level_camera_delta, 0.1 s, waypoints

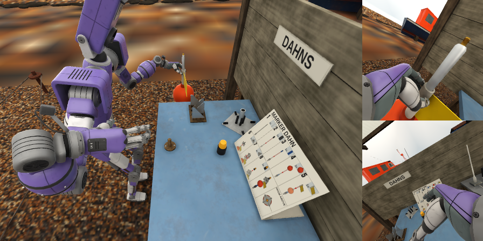R -160 377 358, 24 47 85, 96 0 -27, 96, tips 15 -12 123, 21 106 124, 4 106 125, -13 107 122. L 3 735 1285, 70 48 -53, -59 -4 -80, 24, tips 14 -26 124, 22 -65 125, 6 -66 125, -10 -43 56. Base. Camera 1658, -1 71 71, 100 2 0

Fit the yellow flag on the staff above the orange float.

R500500500500500499500t500500500i500500500r500500500 L500500500500500500488t501501500i500500500m500500500r500500500 B500500500
